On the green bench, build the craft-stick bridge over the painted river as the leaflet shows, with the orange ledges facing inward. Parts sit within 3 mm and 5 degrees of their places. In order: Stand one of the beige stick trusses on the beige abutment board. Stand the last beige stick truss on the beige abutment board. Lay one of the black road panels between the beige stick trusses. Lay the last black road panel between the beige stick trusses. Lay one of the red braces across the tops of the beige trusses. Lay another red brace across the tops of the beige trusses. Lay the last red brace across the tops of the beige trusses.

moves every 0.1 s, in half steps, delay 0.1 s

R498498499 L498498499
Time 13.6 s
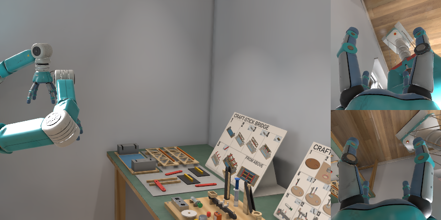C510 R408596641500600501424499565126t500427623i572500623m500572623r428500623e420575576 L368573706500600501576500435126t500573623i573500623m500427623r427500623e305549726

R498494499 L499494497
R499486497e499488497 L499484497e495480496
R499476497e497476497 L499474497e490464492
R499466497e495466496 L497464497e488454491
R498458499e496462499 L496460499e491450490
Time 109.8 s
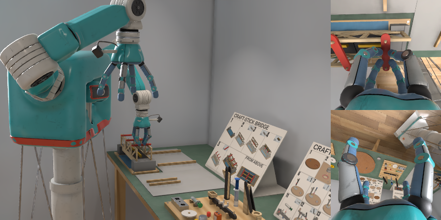C510 R479537518500600501513499599126t500427623i572500623m500572623r428500623e429515474 L477625725500600499590499456018t500515623i518500623m500483624r482500624e442521764

hold
Lm500521488
Lt500492495i487500493m500514492r514500492
Lt500504498i500500497m500500497r501500497
Lt500512500i509500500m500491499r491500499
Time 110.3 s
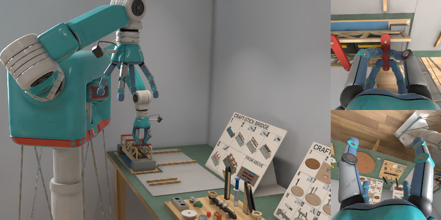C510 R479537518500600501513499599126t500427623i572500623m500572623r428500623e429515474 L477625725500600499590499456018t500515623i518500623m500483624r482500624e442521764

Lt500513501i510500501m500489500r490500500
Li510500501m500489501r489500501
Li505500501m500494501r495500501
Lt500501500m500498500
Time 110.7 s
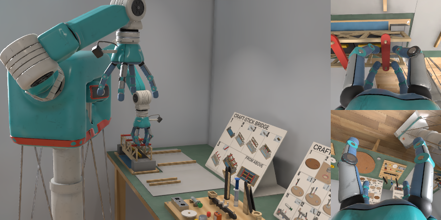C510 R479537518500600501513499599126t500427623i572500623m500572623r428500623e429515474 L477625725501600499590499456041t500528623i527500623m500473623r473500623e442521765

hold
hold
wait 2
L497492501t500504500i504500500m500496500r496500500
L498478499t500509500i509500500m500491500r491500500
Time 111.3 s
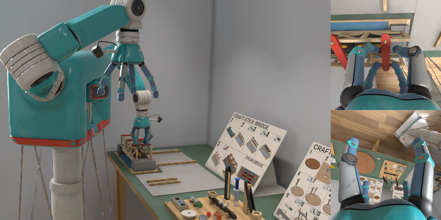C510 R479537518500600501513499599126t500427623i572500623m500572623r428500623e429515474 L477625725501600499590499456042t500528623i528500623m500472623r472500623e442521765

L501462496
L514446486
L530440473
L551448453
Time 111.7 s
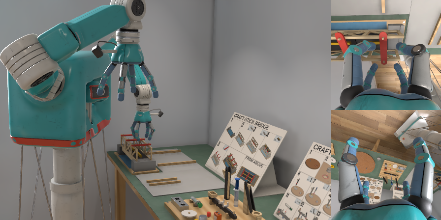C510 R479537518500600501513499599126t500427623i572500623m500572623r428500623e429515474 L479617723501600499590499456059t500536623i536500624m500464623r464500623e443513762

L566458440
L566468440
L557474447
L541480460
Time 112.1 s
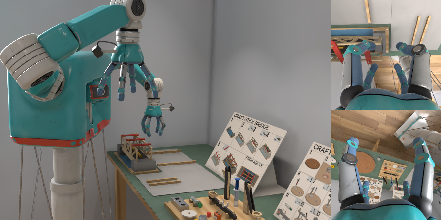C510 R479537519500600501513499599126t500427623i572500623m500572623r428500623e429515474 L492609711500600499590499456060t500537623i537500623m500463623r463500623e447529765

L526484472
L511490487
L503496497
hold
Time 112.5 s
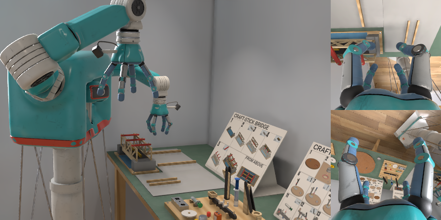C510 R479537518500600501513499599126t500427623i572500623m500572623r428500623e429514474 L497606706500600499590499456060t500537623i537500623m500463623r463500623e453539763

hold
hold
hold
hold
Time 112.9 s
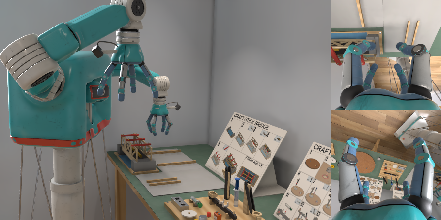C510 R479537518500600501513499599126t500427623i572500623m500572623r428500623e429514474 L497606706500600499590499456060t500537623i537500623m500463623r463500623e453540763

hold
hold
hold
hold
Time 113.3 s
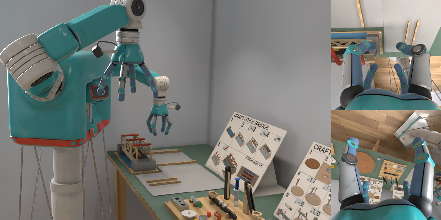C510 R479537518500600501513499599126t500427623i572500623m500572623r428500623e429515474 L497606706500600499590499456060t500537623i537500623m500463623r463500623e453540763

done
